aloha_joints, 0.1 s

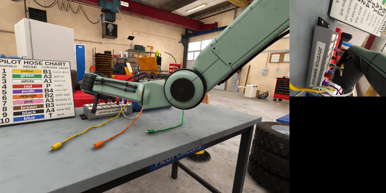R joints -20 36 58 -70 -61 3, 821 29 948, 20 -91 -37, 98 19 6, 2, tips 23 40 128, 25 68 130, 8 55 75, -14 52 67. Torso joints 650. Camera 133 435 1100, 71 -68 -18, -69 -73 4
[-0.344, 0.625, 1.019, -1.223, -1.071, 0.044, 0.02, 0.023, 0.040, 0.128, 0.025, 0.068, 0.130, 0.008, 0.055, 0.075, -0.014, 0.052, 0.067, 0.650]

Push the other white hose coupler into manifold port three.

[-0.343, 0.623, 1.020, -1.220, -1.068, 0.043, 0.00, 0.026, 0.050, 0.124, 0.027, 0.061, 0.127, 0.008, 0.055, 0.074, -0.014, 0.053, 0.066, 0.650]
